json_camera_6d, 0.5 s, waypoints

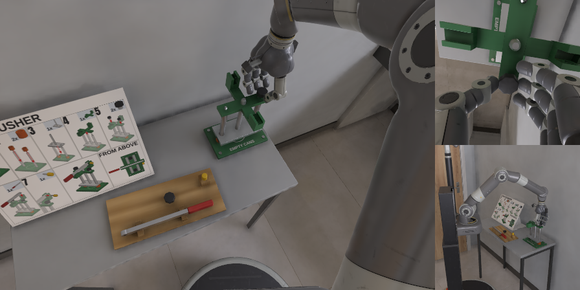R 135 -162 766, -7 48 87, -52 -77 38, 29, tips 0 -26 176, 30 22 177, 0 26 179, -30 21 177. Base. Camera 804, 7 -49 -87
{"arm": {"position": [0.135, -0.162, 0.766], "rotation": [-0.854, 0.424, -0.303, -0.516, -0.766, 0.384], "gripper": 0.029, "thumb": [0.000, -0.026, 0.176], "index": [0.030, 0.022, 0.177], "middle": [0.000, 0.026, 0.179], "ring": [-0.030, 0.021, 0.177]}, "base": [0.000, 0.000, 0.000]}

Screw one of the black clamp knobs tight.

{"arm": {"position": [0.135, -0.162, 0.767], "rotation": [-0.860, -0.471, 0.195, 0.506, -0.738, 0.447], "gripper": 0.013, "thumb": [0.000, -0.019, 0.174], "index": [0.030, 0.022, 0.177], "middle": [0.000, 0.019, 0.177], "ring": [-0.030, 0.021, 0.177]}, "base": [0.000, 0.000, 0.000]}
